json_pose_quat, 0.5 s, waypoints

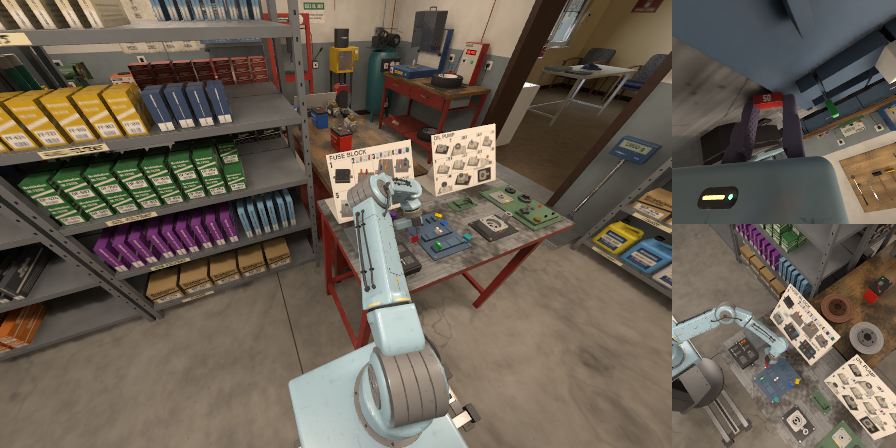R 476 -397 906, -50 -11 -86, -27 -92 27, 28. Base. Camera 16 153 1581, 67 -27 -69, -38 -93 0
{"arm": {"position": [0.476, -0.397, 0.906], "rotation": [0.102, 0.949, -0.167, -0.246], "gripper": 0.028}, "base": [0.000, 0.000, 0.000]}

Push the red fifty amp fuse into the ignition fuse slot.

{"arm": {"position": [0.476, -0.379, 0.956], "rotation": [0.114, 0.983, -0.036, -0.141], "gripper": 0.000}}
